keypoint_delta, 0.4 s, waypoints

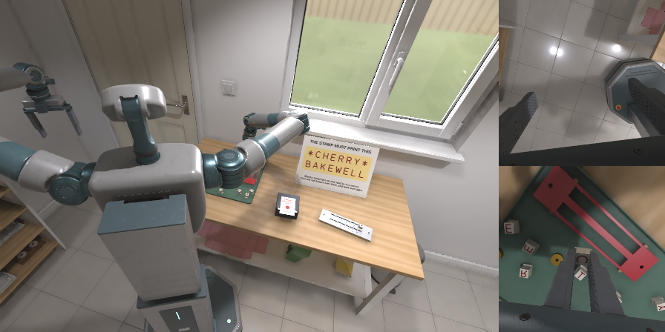R 39 1000 1183, 0 100 1, 28 1 -96, 18. L -784 655 893, 0 100 0, 98 0 18, 128. Base. Camera 1112, 3 67 74, 100 -4 0

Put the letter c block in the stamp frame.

R629490402508500484491499516 L500500500501500500501499500 B500500500
